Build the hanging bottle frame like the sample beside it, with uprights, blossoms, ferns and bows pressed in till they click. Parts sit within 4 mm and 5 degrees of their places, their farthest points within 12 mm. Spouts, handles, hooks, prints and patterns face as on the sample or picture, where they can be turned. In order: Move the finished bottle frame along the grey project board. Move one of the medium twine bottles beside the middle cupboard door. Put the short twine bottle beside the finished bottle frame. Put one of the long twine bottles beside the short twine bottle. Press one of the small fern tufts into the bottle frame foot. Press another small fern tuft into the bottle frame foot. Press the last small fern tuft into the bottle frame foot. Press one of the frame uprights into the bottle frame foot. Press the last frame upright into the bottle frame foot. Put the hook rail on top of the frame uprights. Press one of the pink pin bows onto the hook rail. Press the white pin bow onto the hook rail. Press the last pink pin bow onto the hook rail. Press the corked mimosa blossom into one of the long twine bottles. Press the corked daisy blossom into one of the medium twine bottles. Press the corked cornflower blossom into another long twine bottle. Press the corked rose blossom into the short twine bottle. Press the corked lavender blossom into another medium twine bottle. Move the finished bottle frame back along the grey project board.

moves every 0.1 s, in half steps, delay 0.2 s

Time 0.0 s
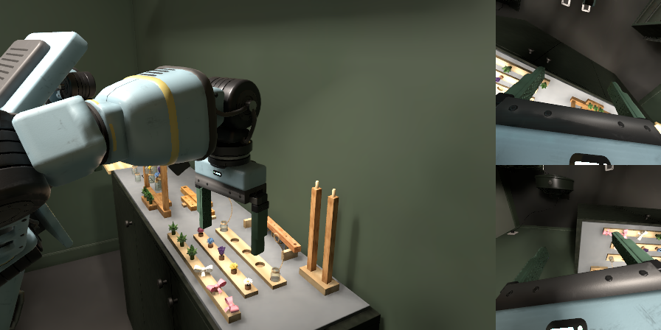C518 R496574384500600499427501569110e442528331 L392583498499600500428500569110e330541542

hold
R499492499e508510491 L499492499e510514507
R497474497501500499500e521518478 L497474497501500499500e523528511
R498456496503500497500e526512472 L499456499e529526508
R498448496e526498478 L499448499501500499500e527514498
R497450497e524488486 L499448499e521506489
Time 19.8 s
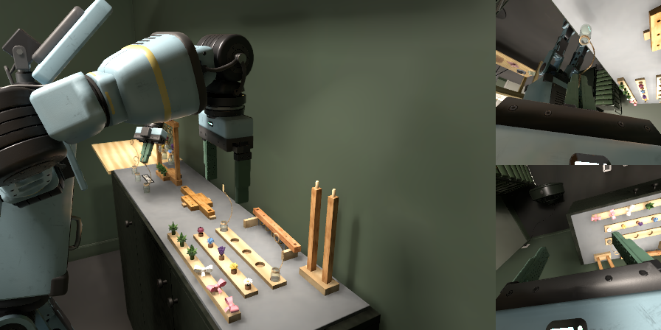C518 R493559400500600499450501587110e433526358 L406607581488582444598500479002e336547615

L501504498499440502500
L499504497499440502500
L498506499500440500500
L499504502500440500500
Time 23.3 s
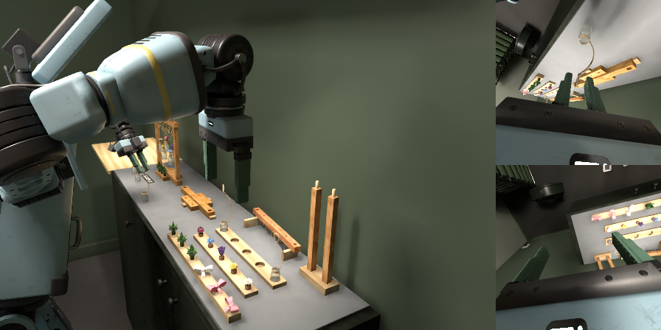C518 R493559400500600499450501587110e433526358 L406616581548582467555502584022e303562610

L475468523501500503500
L467464540503498508500
L464480569509494518500
L464500596514490527500
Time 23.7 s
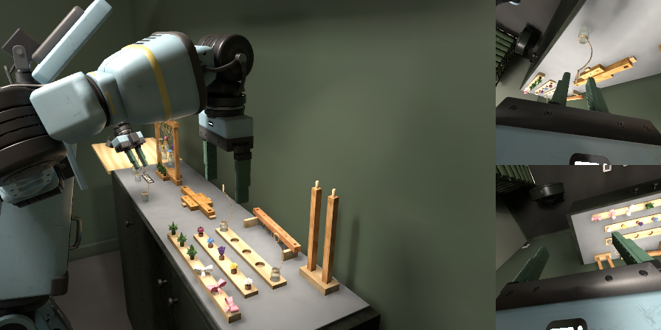C518 R493559400500600499450501587110e433526358 L402610585547583468555502584028e298564608

L463510611517488533500
L460512617518486536500
L458512617520486537500
L459512616520486537500
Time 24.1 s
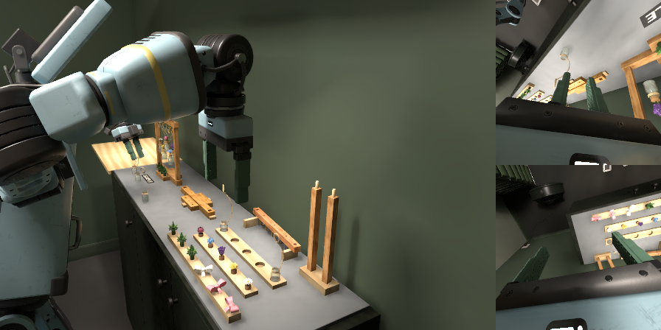C518 R493559401500600499450501587110e433526358 L394609606531593480548503588028e301562609

L464510605517488533500
L470508588514490527500e528478511
L477506565513494520500
L486502542509496513500
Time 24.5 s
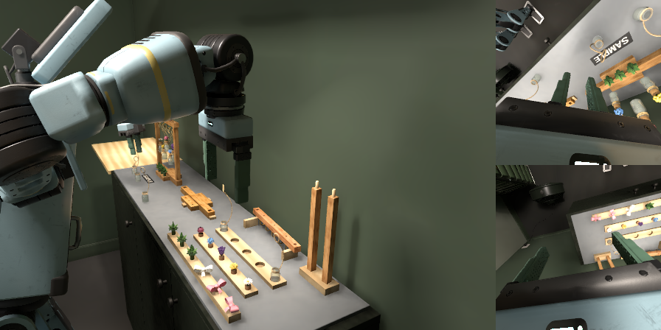C518 R493559401500600499450501587110e434526358 L386612630508600494539502592028e307558612

L492502521
hold
hold
hold
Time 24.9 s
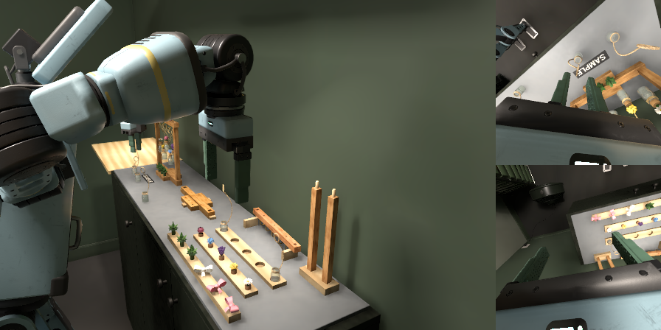C518 R493559400500600499450501587110e434526358 L383612638500600499536501593028e309557612

L499514497502500501500
L499526497
L499532497502500501500
L499534497
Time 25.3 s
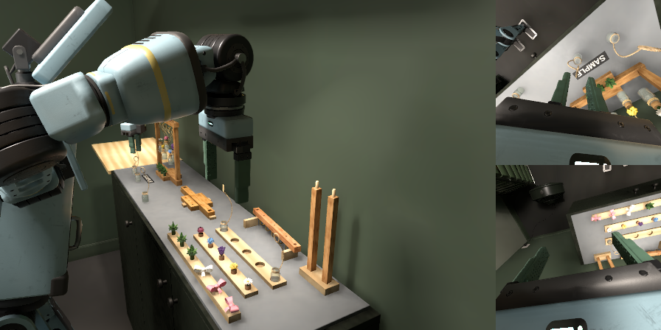C518 R493559400500600499450501587110e434526358 L383615637500600500536500593028e309557612

L498532499
L498526499
L500516500
hold
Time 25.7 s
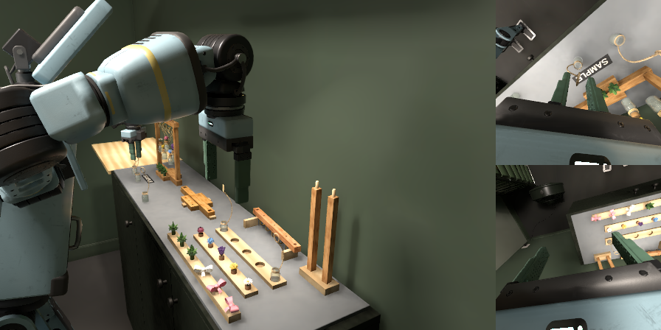C518 R493559401500600499450501587110e434526358 L382622637499600500536500593028e309558612

hold
L500500500500500500472
hold
hold
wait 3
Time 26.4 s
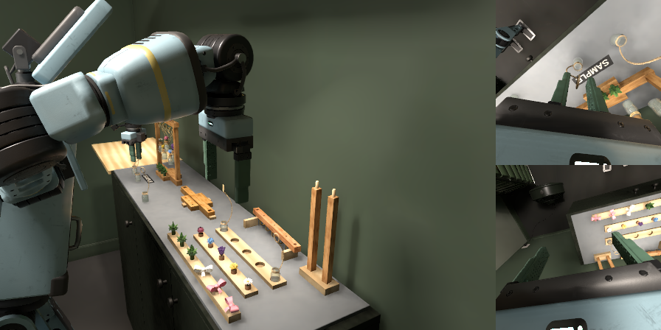C518 R493559401500600499450501587110e434526358 L382622637499600500536500593022e310558612

hold
hold
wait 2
L500480500
L500460500500502500500
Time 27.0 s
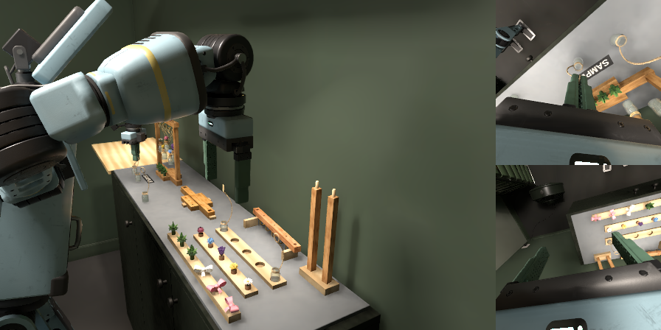C518 R493559401500600499450501587110e434526358 L382622637499600500536500593002e310558612

L500460496500512500500
L501470494500524500500
L502484492500540500500
L504496488500552500500
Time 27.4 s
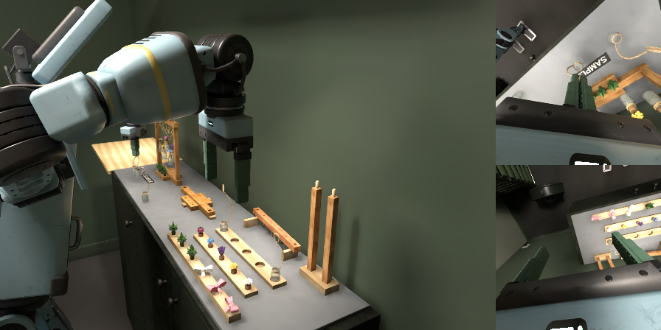C518 R493559400500600499450501587110e434526358 L382615636500600501542500591002e309558612

L504502487500558500500
L504502487500560500500
L503500486500560500500
L503500486500560500500
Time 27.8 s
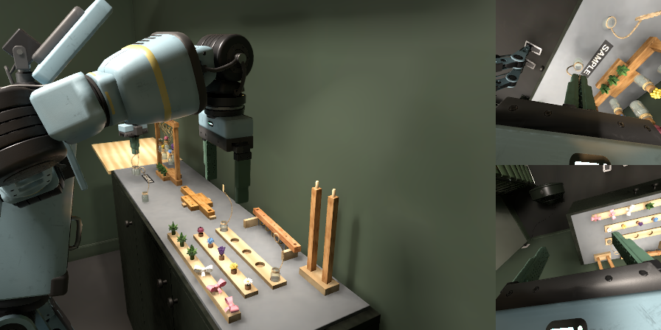C518 R493559401500600499450501587110e434526358 L383614634500600501574500568002e309558612

L503500486500560500500
L504502488500560500500
L504502488500560500500
L504500487500560500500e500496500
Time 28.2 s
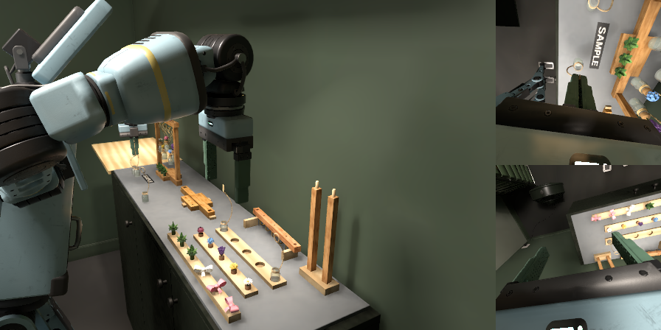C518 R493559401500600499450501587110e434526358 L384614631500600501596500528002e308559612

L503500486500560500500e498494499
L504500487500560500500e498496499
L503502486500560500500
L503500486500558500500
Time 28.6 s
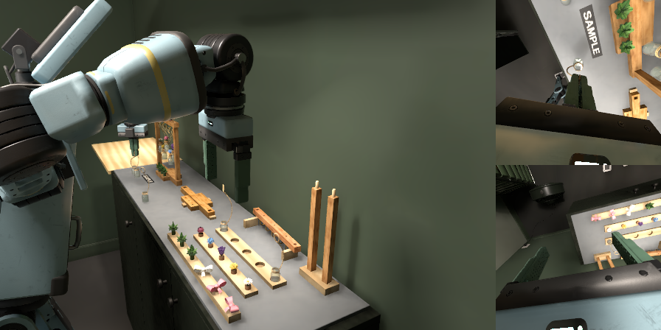C518 R493559400500600499450501587110e433526358 L384614628500600501598500482002e308558612

L503502486500558500500
L504502487500560500500
L504500487500560500500
L503500486500560500500
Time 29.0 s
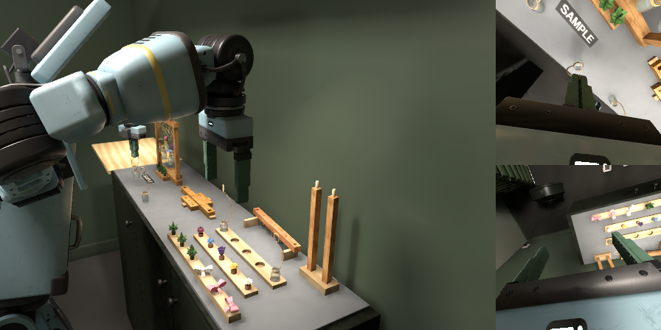C518 R493559401500600499450501587110e433526358 L385615625500600500581500441002e308558612

L503500486500560500500
L502500487500560500500
L504500487500560500500
L504502487500560500500e504494502
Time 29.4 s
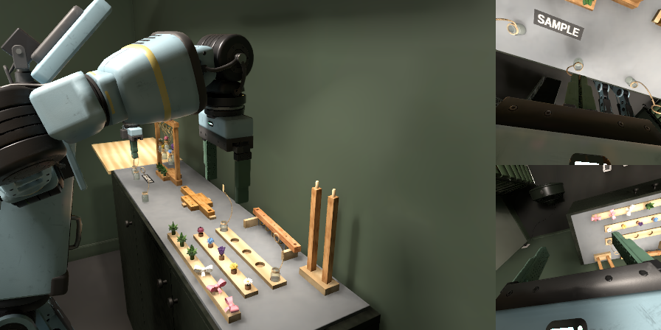C518 R493559401500600499450501587110e433526358 L386615622501600500546500411002e308558612

L503502486500560500500e502492501
L507500486500560500500
L526500479500558500500
L551502474500552500500
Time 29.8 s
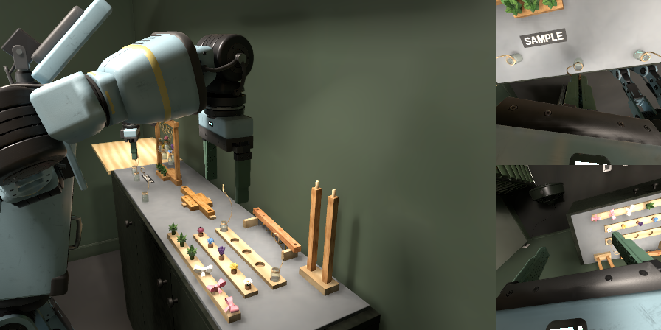C518 R493559401500600499450501587110e434526358 L386615619500600500502500400002e309557612

L582504469500534500500
L601504467500516500500
L593506470
L571510477
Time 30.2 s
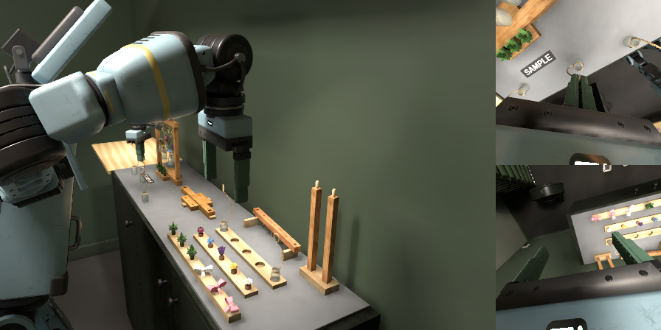C518 R493559401500600499450501587110e433526358 L400616613500600500470500405002e326551615

L539518488
L515526496
L503518499
L500506500
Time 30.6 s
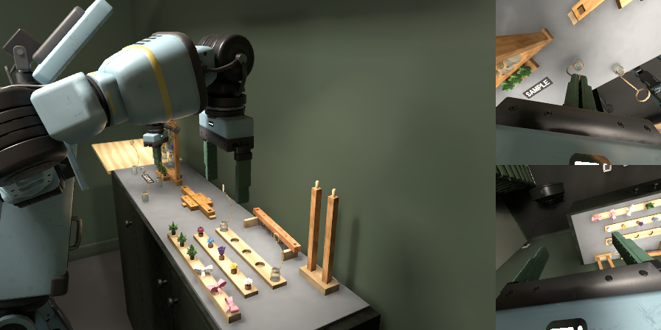C518 R493559400500600499450501587110e434526358 L413619609500600500469500405002e337550615

Le498492499
hold
hold
hold
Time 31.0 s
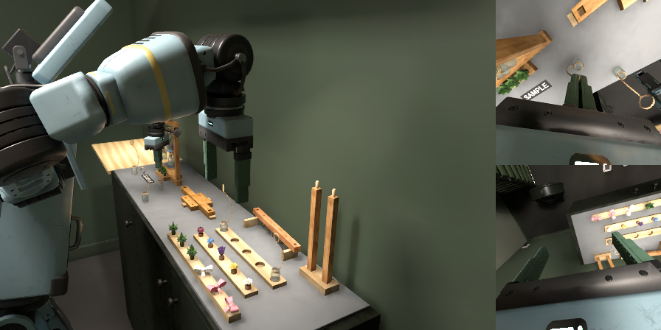C518 R493559401500600499450501587110e434526358 L413621609501600500469500405002e337550615

L500502500497502501500
L500506500495502502500
L500510500495500502500
L500510500
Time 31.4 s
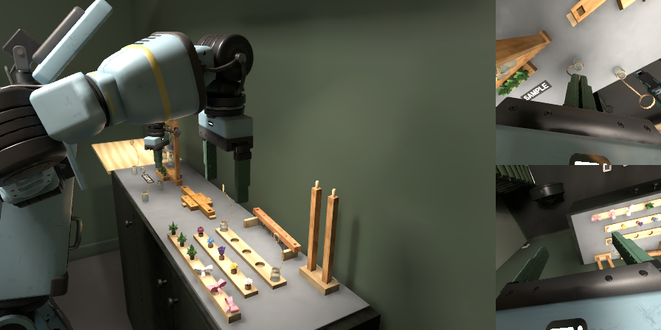C518 R493559400500600499450501587110e434526358 L413621608500600498469498405002e338550615

L500508500498500499500
L500508500
L500500500500500500500
hold
